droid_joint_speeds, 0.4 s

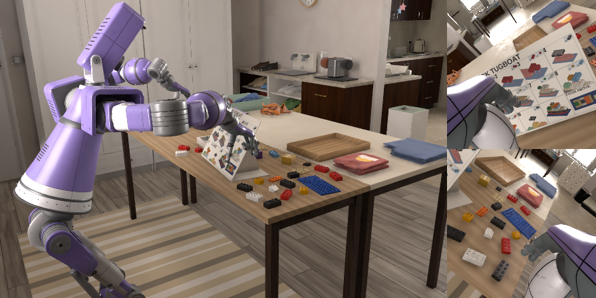R joints 17 98 4 124 72 -54 44, 450 -345 1036, 0 2 -100, 100 0 0, 96, tips 15 -12 123, 23 106 124, 6 106 125, -10 40 66. L joints 124 50 -85 118 68 -85 68, 509 141 1115, 0 0 -100, -100 0 0, 96, tips 15 12 123, 21 -106 124, 4 -106 125, -13 -107 122. Torso joints 451. Base. Camera -408 -1425 1498, 56 77 -30, 80 -59 -3

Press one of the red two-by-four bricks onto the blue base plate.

[0.35, -0.45, -0.33, -0.19, 0.05, -0.05, -0.36, 0.00, 0.000, 0.000, 0.000, 0.000, 0.000, 0.000, 0.000, 0.000, 0.000, 0.000, 0.000, 0.000, 0.01, 0.00, 0.00, 0.00, 0.01, 0.00, 0.00, 0.00, 0.000, 0.000, 0.000, 0.000, 0.000, 0.000, 0.000, 0.000, 0.000, 0.000, 0.000, 0.000, -0.002, 0.000, 0.000, 0.000]
